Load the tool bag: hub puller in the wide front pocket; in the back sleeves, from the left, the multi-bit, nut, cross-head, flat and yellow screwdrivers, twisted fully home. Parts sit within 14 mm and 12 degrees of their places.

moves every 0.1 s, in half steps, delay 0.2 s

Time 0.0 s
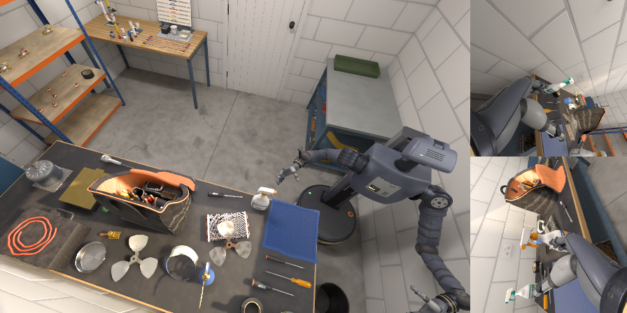C556 R593760383480486403411543512096t515488623i521606624m504606625r487607622l472604602e690795455 L699748236410499543542474587096t515512623i521394624m504394625r487393622l472396602e787791293

hold
Rm500498500
Ri498500500m500481499r500489501l500498501
Ri496500500m500456485r500458494l502476507
Ri495500500m502446462r502437467l506446496
Rm502460457r503451448l507440468
Ri498500500m502484470l505463455
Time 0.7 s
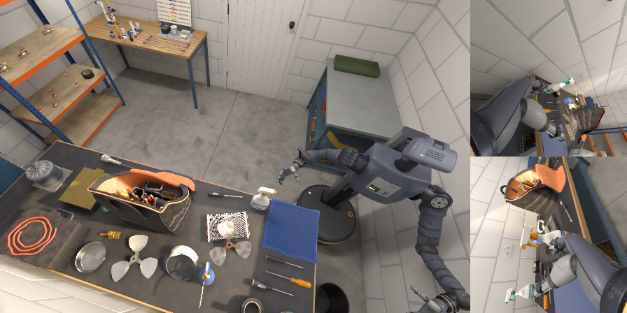C556 R593760383480486403411543512080t515488623i517606624m504560608r488561612l474575609e690795455 L699748236410499543542474587096t515512623i521394624m504394625r487393622l472396602e787791293

Rl501490466
Rm500499494l500500486
Rt500501500i500499500m500500496r500501495l500501494
R501508486504492504500t500509501i500491501m500500497 L490494503499502492500
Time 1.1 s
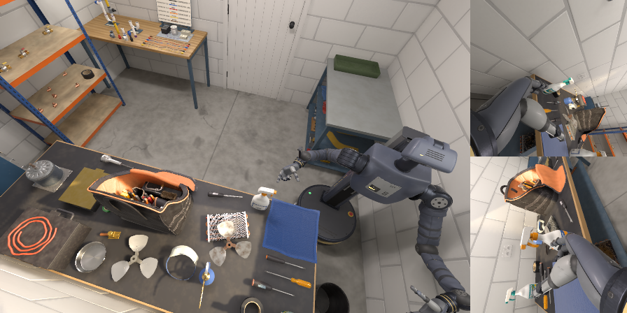C556 R593760383480486403411543512072t515488623i515605624m506544577r490540571l478538563e690795455 L699748236410499543542474587096t515512623i521394624m504394625r487393622l472396602e787791293

R505522464509480513500t500514501i500488501 L475484510496504480500t500499500i500501500m500501500r500501500l500501500
R509534447514468521500t500515501i500485501r500500499 L460476517493506467500t500491501i500509501m500509500r500509500l500507504
R512542435520460528500t500513500i500486500 L454470522490508457500t500488501i500513501m500512500r500512500l500508504
R518544431523460534500t500513500i500487500 L454464524484508450500t500485501i500513501m500512500r500512500
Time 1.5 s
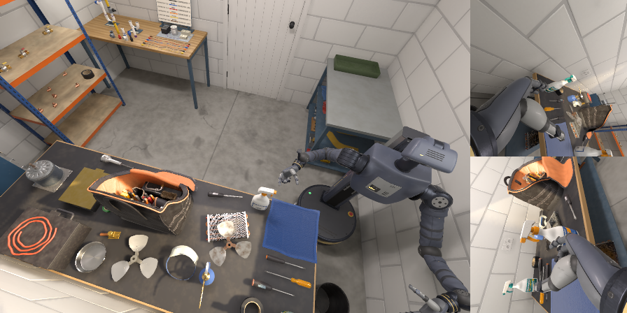C556 R594765376495491401406535502052t515501624i515592625m506544575r490540566l479539560e685794458 L694746238412512545540470587096t515509624i521398625m504397625r487396622l472398603e786784287

R524542434525462538500t500513500i500488500 L458460524482506450500t500487500i500512500m500512500r500512500l501507503
R531538439526466544500t500512500i500488500 L469456529476502454500t500488500i500511500m500512500r500512500l501509503
R537536441526472550500t500510500i500495500 L483450537469496461500t500494500i500509500m500511500r500511500l500511502
R543534448524482552500t500502500i500495500 L499450534472492473500t500495500i500504500m500505500r500505500
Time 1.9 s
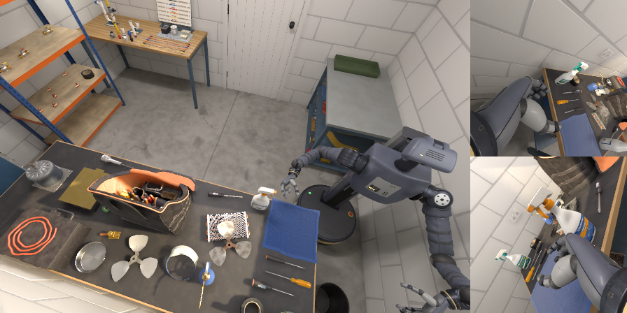C556 R600775361523512403403509478027t515517624i515575625m506544574r490540566l479539560e674793459 L686739244425549544533469589062t515491624i521415626m504413625r488413622l473408608e779766274

R548532454521490556500t500502500 L510454525483492484500t500499500i500500499m500500499r500504500l500505500
R550530458521494558500t500502499i500496499 L513468513493494493500t500491499i500504499m500501499r500502500
R547530462519498558500t501513497i501488497m500500497r500500498l500501498e536512483 L506486505t500498500i500501500m500502500
R539532467519500558500t500503500i500497500m500500499r500500499l500500499e538512483 Lt500493499i500505500m500503500
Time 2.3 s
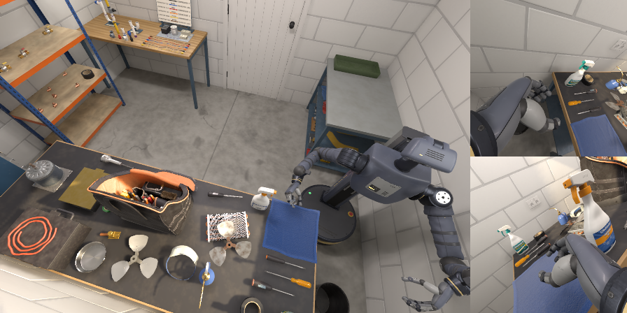C556 R610783351522537410409474467020t515522624i516570625m506544574r490540566l479539560e676795457 L687730249431565532523478595052t515486624i521420625m504418625r488420622l473417609e777756269

R531534469519502556500t500508499i500492499m500500498r500500498l500500498 Lt500502500i500499500
R520532474518502548500t499495502i499506502m500500502r500500501l501500501 Li500499500
R508526481515502537500i499506501e500500502 Lm500500501
R499518490510502523500e489496507
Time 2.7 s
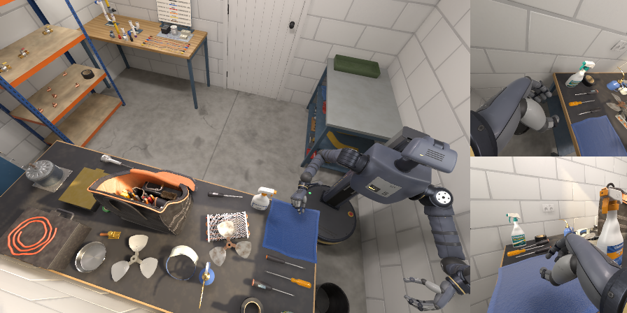C556 R617791344502555416426445462010t515529624i516564624m506543572r490540565l479539558e683797453 L687730249431565532523478595048t515484624i521421625m504421625r488420622l473418609e777756269

R498508496503502510500e494496505
R500502500e498498502
hold
hold
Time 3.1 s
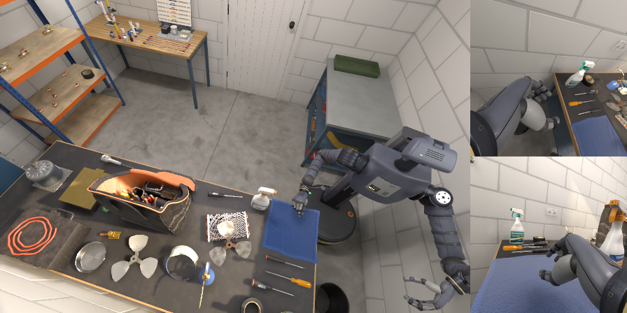C556 R616793343494558419432438461018t515524625i515570625m506544574r490540566l479539559e681797454 L687730249431565532523478595049t515485624i521421625m504421626r488420622l473418609e777756269

R500496500 L500496500
R500488500e500490500 L500488500e500490500
R500478500e498476500 L500478500e500478500
R500468500e500464500 L502468500e502468500
R500460500e500460498 L500460502e500460500
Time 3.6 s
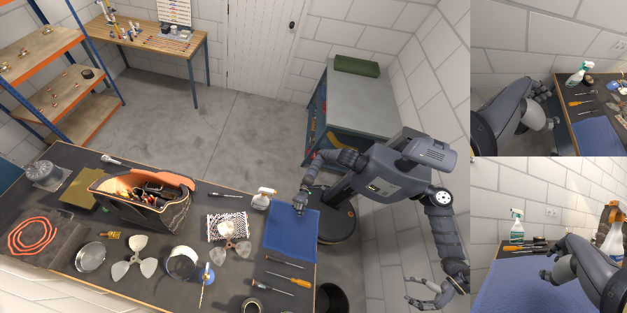C556 R616791343494558419432438461018t515524625i515570625m506544574r490540566l479539559e681795454 L687728249431565532523478595049t515485624i521421625m504421626r488420622l473418609e777753269

R500450500e500460496 L500450500e496452498
R500448500e500462496 L500448500e496452498
R500452500e500462498 L500454500e498456500
R500462500e500460500 L500462500e500462500
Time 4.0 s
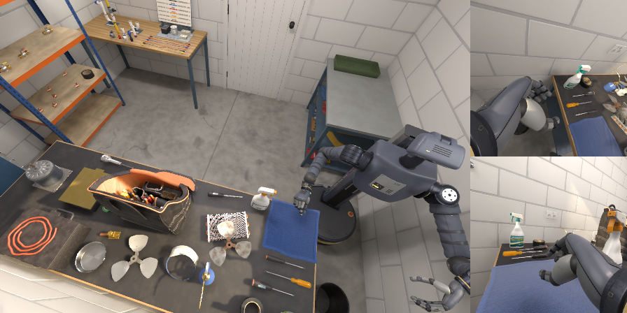C556 R616782343494558419432438461018t515524625i515570625m506544574r490540566l479539559e681786453 L687718249431565532523478595049t515485624i521421625m504421626r488420622l473418609e776744269

R500462500e500460500 L500462500e500462500
R500460500e500460500 L500460500e500460500
R500460502e500460500 L500460500e502460500
R500464502e500460500 L500462500e502462500
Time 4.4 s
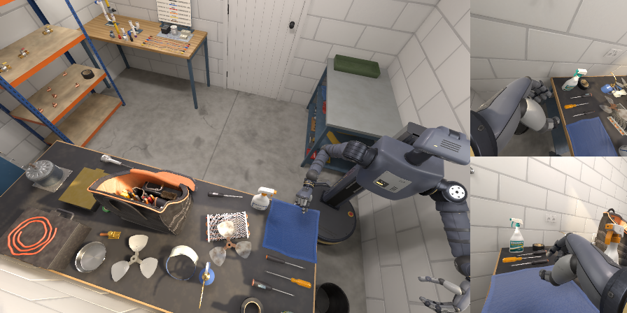C556 R616773342494558419432438461018t515524625i515570625m506544574r490540566l479539559e681777453 L687709249431565532523478595049t515485624i521421625m504421626r488420622l473418609e776735269

R500462500e500460500 L500460500e500462500
R500458500e500460498 L500458500e500460500
R500458500e500460498 L500460500e500460500
R500460500e500460500 L500460500e500460500
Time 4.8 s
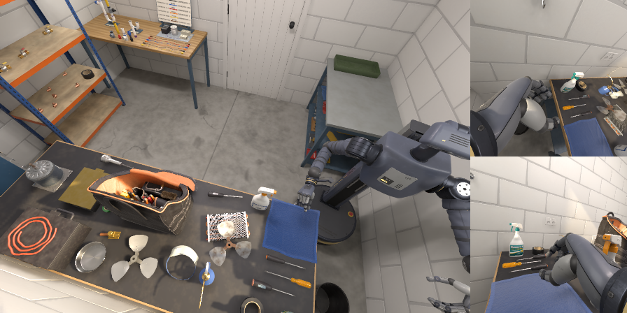C556 R616764343494558419432438461018t515524625i515570625m506544574r490540566l479539559e682769453 L687700249431565532523478595049t515485624i521421625m504421626r488420622l473418609e776726269

R500462500e498460500 L500460500e500462500
R500462500e498460502 L500462502e502462500
R500462500e500460500 L500464500e502464500
R502462500e500460500 L502462500e500462500
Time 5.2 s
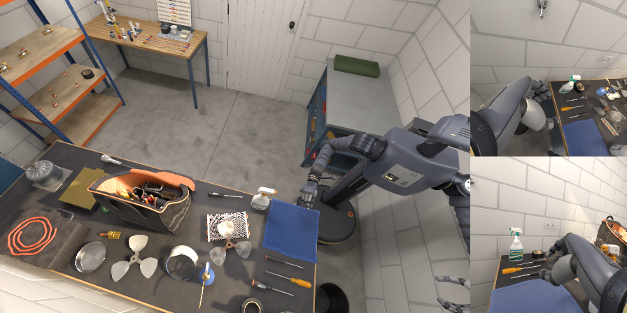C556 R616755343494558419432438461018t515524625i515570625m506544574r490540566l479539559e681760453 L687692249431565532523478595049t515485624i521421625m504421626r488420622l473418609e776717269

R502462500e500460500 L502462500e500462500
R500464500e498460502 L500464500e502464500
R500472500e498458504 L500472500e504468502
R500482500e498468504 L500482500e504480502
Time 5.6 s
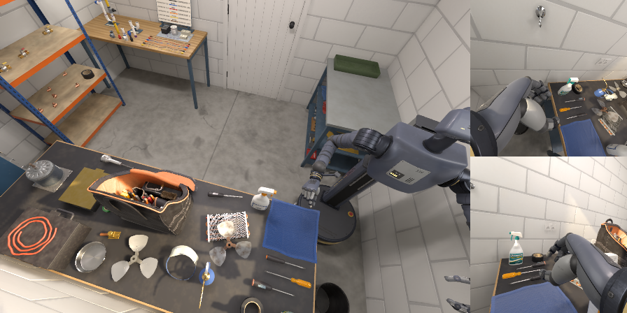C556 R616747343494558419432438461018t515524625i515570625m506544574r490540566l479539559e681751454 L687683249431565532523478595049t515485624i521421625m504421626r488420622l473418609e777709269

Re500486502
hold
hold
hold
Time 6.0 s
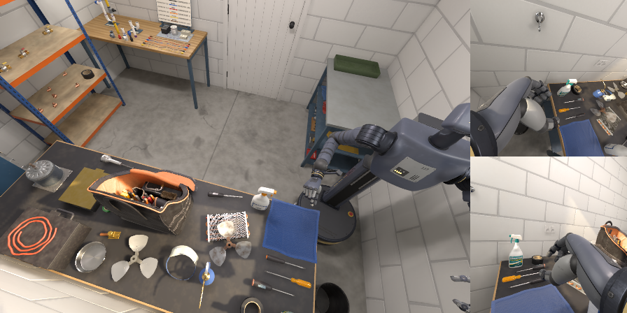C556 R616744343494558419432438461018t515524625i515570625m506544574r490540566l479539559e681747454 L687680249431565532523478595049t515485624i521421625m504421626r488420622l473418609e777706270

hold
hold
B500500496
B500500490
B500500483
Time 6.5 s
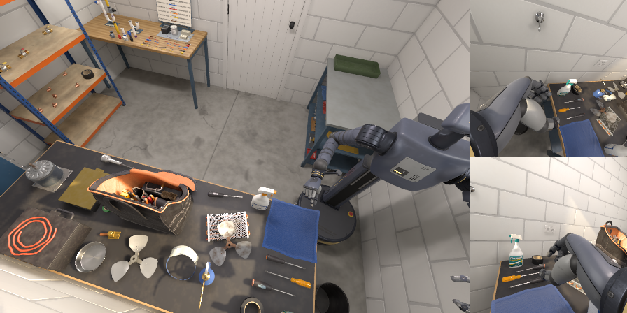C556 R616744343494558419432438461018t515524625i515570625m506544574r490540566l479539559e681747454 L687680249431565532524478595049t515485624i521421625m504421626r488420622l473418609e777706269

B500500477
R498500502 L498500502 B500500470
L498500502 B500500464
R500500502 B500500458
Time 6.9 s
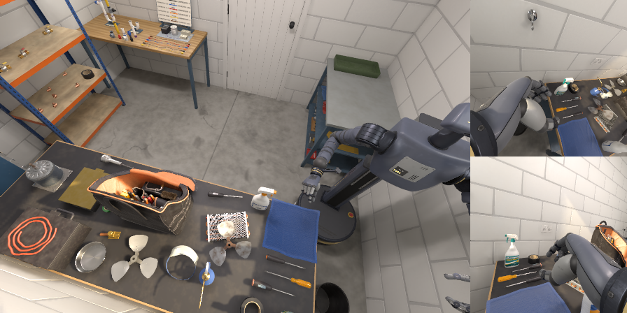C556 R614744349490558419430438465018t515524625i515570625m506544574r490540566l479539559e686747458 L679680252433565536529478593049t515485624i521421625m504421626r488420622l473418609e768706267

L498498502 B500500453
B500500447
R500500502 B500500443
B500500438
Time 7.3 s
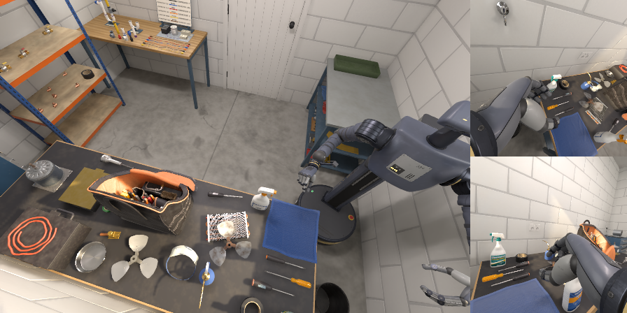C556 R609744366479558421426438474018t515524625i515570625m506544574r490540566l479539559e696747464 L661680261438565544541478589049t515485624i521421625m504421626r488420622l473418609e750706263

B500500434
L500500502 B500500429
B500500426
L498500502 B500500423
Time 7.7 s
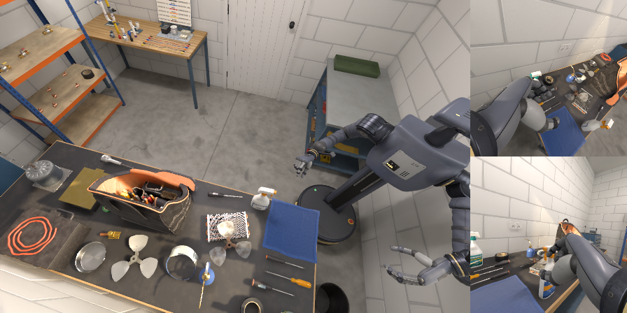C556 R606744391464558427422438489018t515524625i515570625m506544574r490540566l479539559e711747471 L637680277448565556557478579049t515485624i521421625m504421626r488420622l473418609e724706263

B500500421
B500500419
B500500417
B500500416
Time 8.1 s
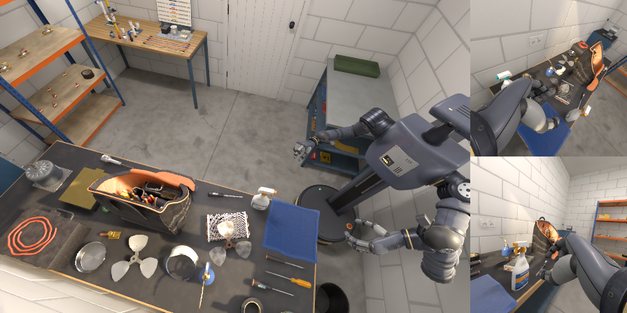C556 R610744421448558437422438508018t515524625i515570625m506544574r490540566l479539559e730747474 L612680304462565566574478563049t515485624i521421625m504421626r488420622l473418609e693706269

B500500416
B500500416
B500500416
B500500417
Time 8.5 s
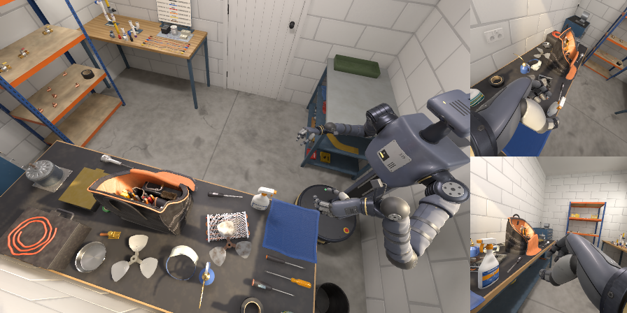C556 R621744451434558453426438527018t515524625i515570625m506544574r490540566l479539559e751747472 L594680338480565574588478542049t515485624i521421625m504421626r488420622l473418609e663706283

B500500419
B500500421
B500500423
B500500426
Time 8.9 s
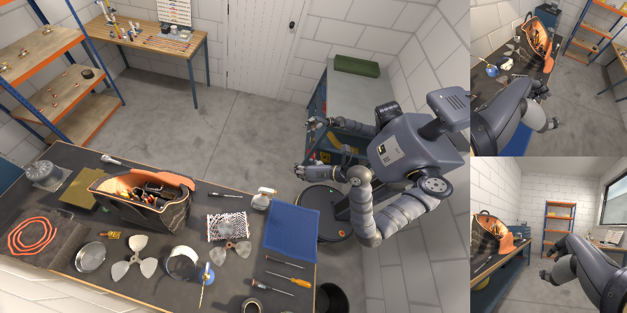C556 R640744478424558471435438545018t515524625i515570625m506544574r490540566l479539559e771747465 L585680374499565576596478519049t515485624i521421625m504421626r488420622l473418609e639706304

B500500430
B500500434
B500500439
L500500498 B500500444
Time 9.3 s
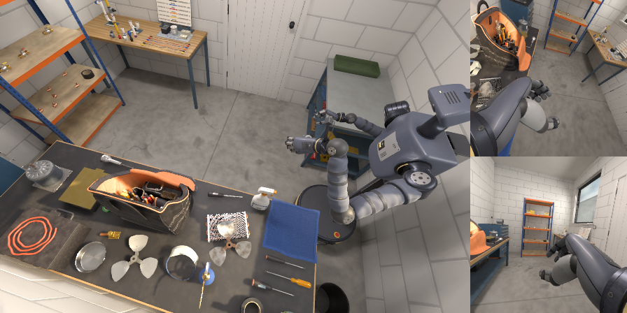C556 R661744496419558488447438558018t515524625i515570625m506544574r490540566l479539559e786747456 L585680408516565575598478498049t515485624i521421625m504421626r488420622l473418609e622706327

B500500448
B500500453
L500498498 B500500459
B500500466
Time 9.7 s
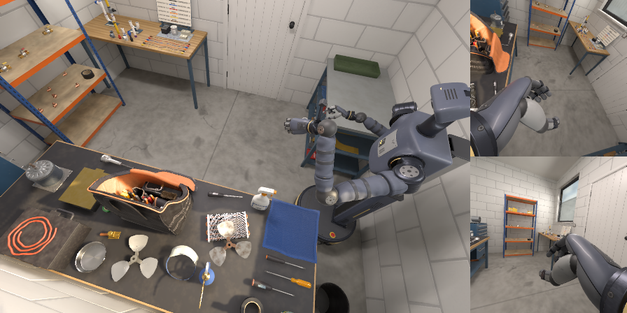C556 R680744507419558502458438566018t515524625i515570625m506544574r490540566l479539559e795747447 L590680432529565571596478481049t515485624i521421625m504421626r488420622l473418609e613706345

B500500472
L500500498 B500500478
R498500500 B500500484
R496500500 L498500496 B500500491
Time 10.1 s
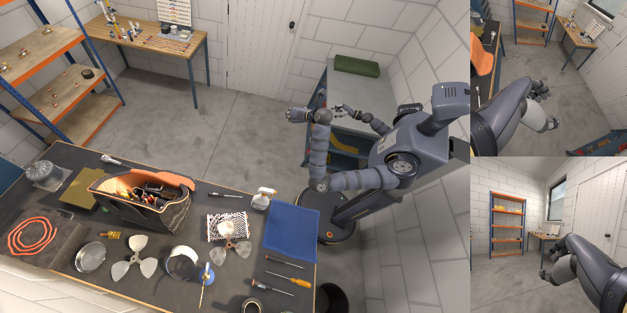C556 R691744512419558510464438570018t515524625i515570625m506544574r490540566l479539559e800747441 L594680446535565568593478472049t515485624i521421625m504421626r488420622l473418609e609706356

hold
R500498498 B503500501
L500500500 B506500502
B510500503
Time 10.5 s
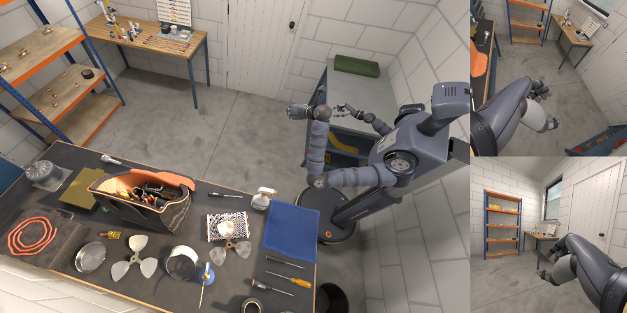C556 R694744513419558512466438571018t515524625i515570625m506544574r490540566l479539559e800747440 L595680449537565567593478469049t515485624i521421625m504421626r488420622l473418609e609706358

B514500504
B518500505
B522500506
B526500506
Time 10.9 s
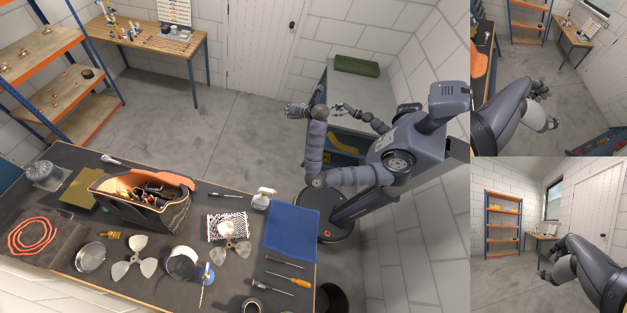C556 R689743515419558511465438571018t515524625i515570625m506544574r490540566l479539559e795747444 L591680451536565567593479470049t515485624i521421625m504421626r488420622l473418609e604706360

B529500507
B533500508
B536500510
B540500510
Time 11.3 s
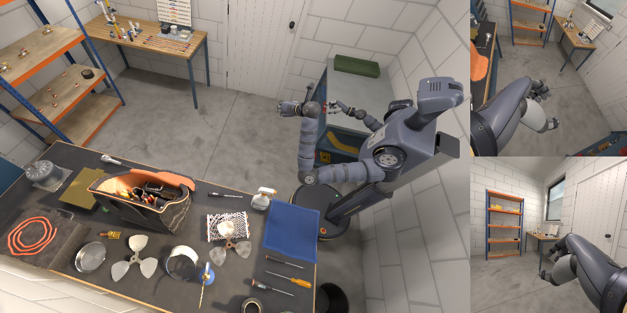C556 R677744521419558510464438570018t515524625i515570625m506544574r490540566l479539559e783747452 L580680455535565568594478472049t515485624i521421625m504421626r488420622l473418609e594706365

B543501511
B546501512
B549501511
B552500511
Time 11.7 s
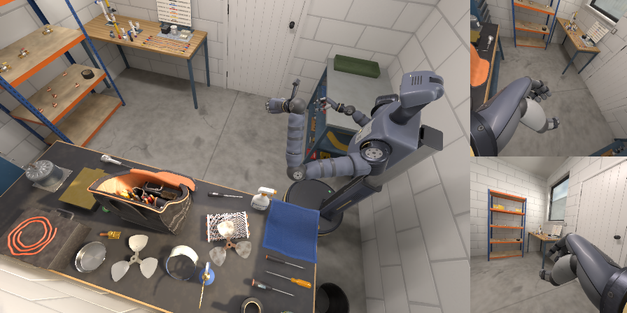C556 R658744529419558507462438569018t515524625i515570625m506544574r490540566l479539559e766747464 L563680460533565569595479475049t515485624i521421625m504421626r488420622l473418609e580706370

B555501512
B558501515
B560501515
B562501514
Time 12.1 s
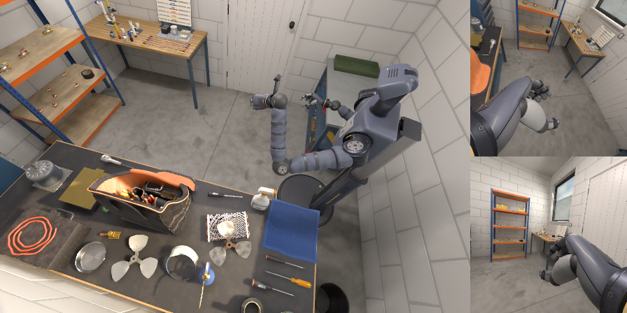C556 R633744539419558504459438567018t515524625i515570625m506544574r490540566l479539559e743747479 L542680466530565570595479479049t515485624i521421625m504421626r488420622l473418609e561706378

B564501515
B567501515
B568501516
B570501517
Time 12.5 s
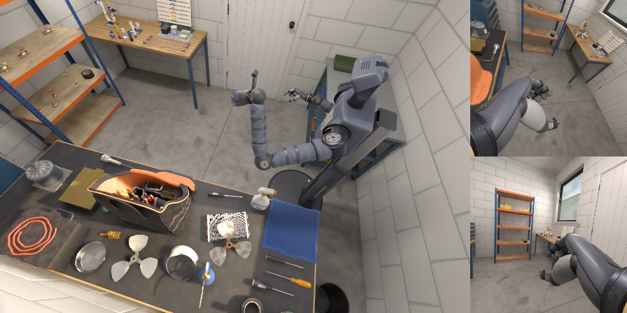C556 R603744550419558500456438565018t515524625i515570625m506544574r490540566l479539559e715747495 L515680472527565571596478483049t515485624i521421625m504421626r488420622l473418609e538706385

B571501517
B572501517
B573501518
B575501518
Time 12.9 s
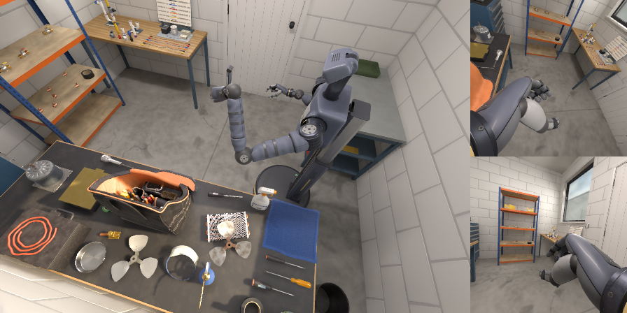C556 R569744560419558496453438563018t515524625i515570625m506544574r490540566l479539559e684747511 L485680478523565573597478488049t515485624i521421625m504421626r488420622l473418609e513706392

B575501518
B575501518
B575502519
B576502519
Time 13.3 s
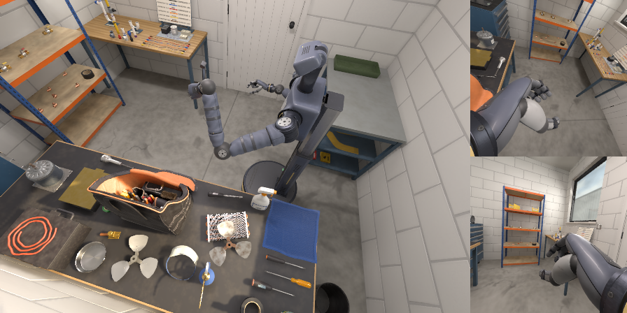C556 R533744569419558491449438560018t515524625i515570625m506544574r490540566l479539559e650747526 L453680483519565574597478494049t515485624i521421625m504421626r488420622l473418609e486706398

B575501517
B575501515
B574501518
R500500500 B574502519
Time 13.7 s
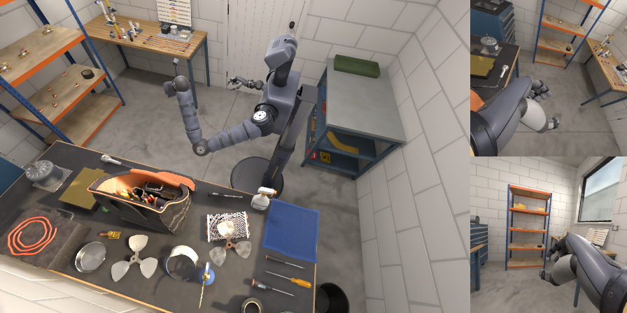C556 R496744575420558487446438557018t515524625i515570625m506544574r490540566l479539559e615747539 L421680485515565575598478499049t515485624i521421625m504421626r488420622l473418609e458706403

B572501518
B571501516
B570501516
B569501517
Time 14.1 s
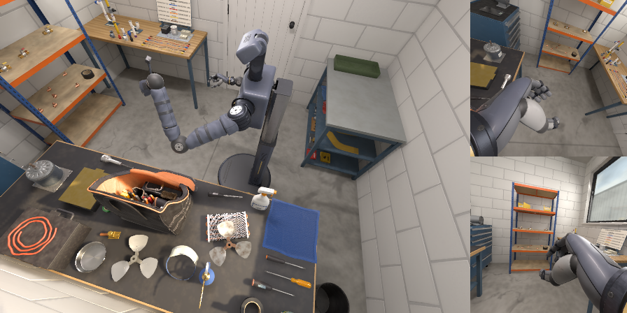C556 R459744580421558483443438554018t515524625i515570625m506544574r490540566l479539559e580747550 L389680485511565576598478504049t515485624i521421625m504421626r488420622l473418609e431706405

B566501515
B564501515
B562501515
B560501514
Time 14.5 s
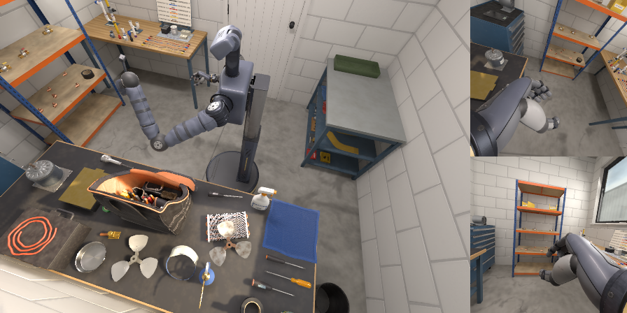C556 R425744582422558479440438551018t515524625i515570625m506544574r490540566l479539559e548747559 L360680485507565576597478509049t515485624i521421625m504421626r488420622l473418609e406706406

B558501514
B556501513
B552501512
B549501511
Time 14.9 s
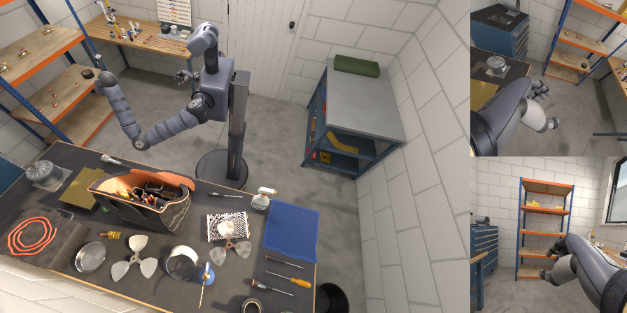C556 R395744583423558475438438549018t515524625i515570625m506544574r490540566l479539559e520747565 L335680482504565576597478514049t515485624i521421625m504421626r488420622l473418609e385706406

B546501510
B543501509
B540501509
B537501508
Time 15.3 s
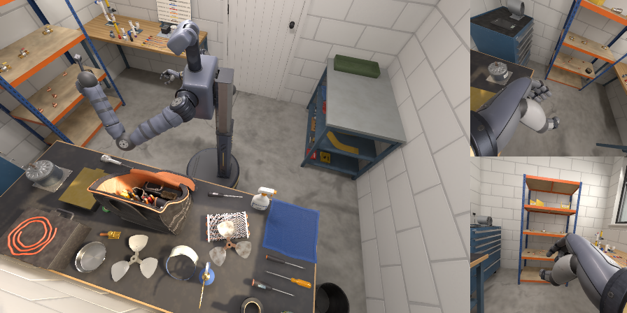C556 R371744582423558472436438546018t515524625i515570625m506544574r490540566l479539559e497747569 L314680480501565576596478517049t515485624i521421625m504421626r488420622l473418609e368706406

B533500507
B529500505
B526500506
B522500506
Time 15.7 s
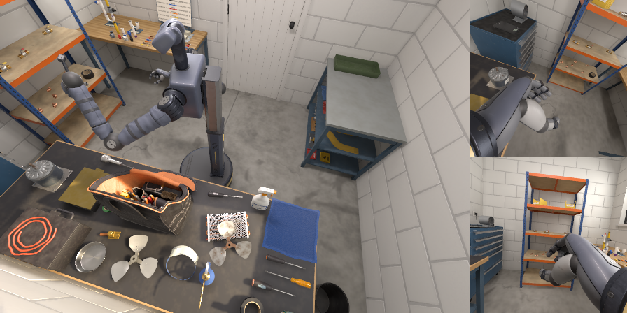C556 R353744582424558471435438545018t515524625i515570625m506544574r490540566l479539559e480747571 L299680478499565576596478519049t515485624i521421625m504421626r488420622l473418609e355706405

B518500505
B514500504
B511500504
B507500503
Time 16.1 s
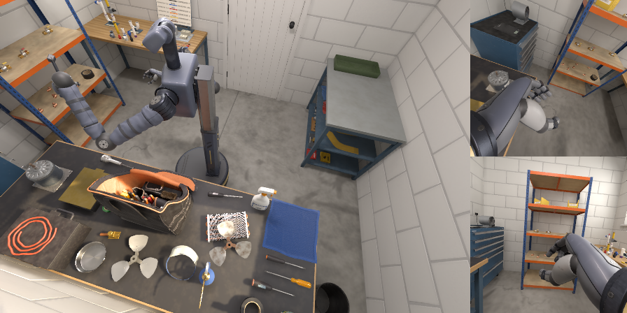C556 R343744581425558469435438544018t515524625i515570625m506544574r490540566l479539559e471747572 L290680476498565576595478521049t515485624i521421625m504421626r488420622l473418609e348706405

hold
B500500505
B500500511
B500500519
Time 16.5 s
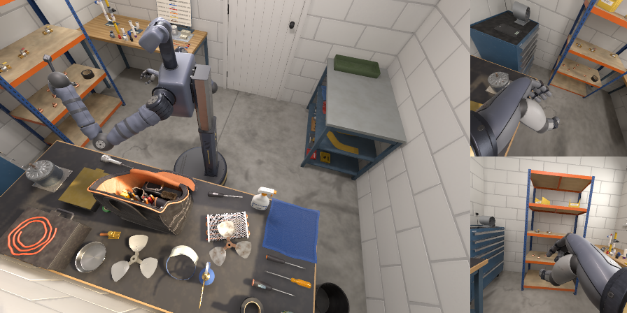C556 R340744581425558469434438544018t515524625i515570625m506544574r490540566l479539559e469747572 L288680476498565576595478521049t515485624i521421625m504421626r488420622l473418609e346706404

B500500527
R498500498 L498502496 B500500534
B500500541
B500500547
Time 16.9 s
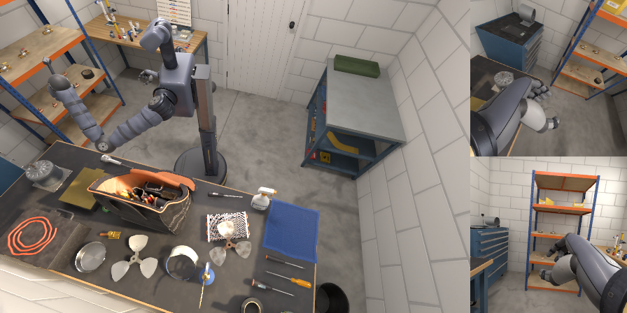C556 R335744575427558464432438539018t515524625i515570625m506544574r490540566l479539559e463747575 L290680467493565576594478527049t515485624i521421625m504421626r488420622l473418609e354706398

R500500498 L502498498 B500500553
R500500498500498500500 B500500558
B500500564
R500500500 B500500569
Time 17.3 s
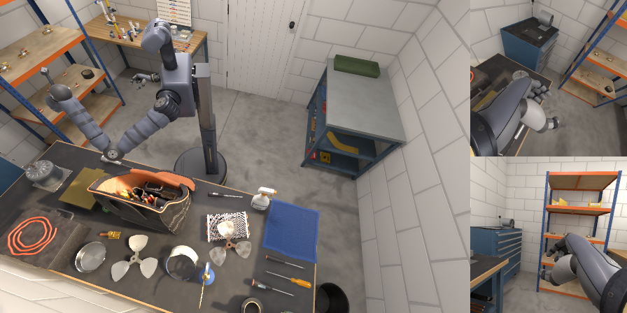C556 R324744558433558454427438529018t515524625i515570625m506544574r490540566l479539559e450747578 L296680445482565574589478541049t515485624i521421625m504421626r488420622l473418609e371706386

L502500498500498500500 B500500573
B500500576
B500500579
B499501581
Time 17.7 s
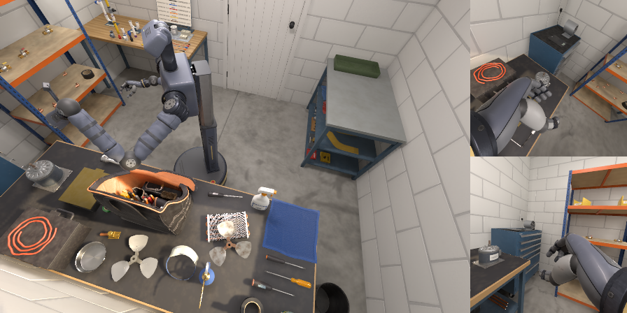C556 R314744533445558440422438512018t515524625i515570625m506544574r490540566l479539559e432747580 L310680416466565568577478559049t515485624i521421625m504421626r488420622l473418609e397706374

B499501582
B500501583
B500501583
R500500498 B500501582
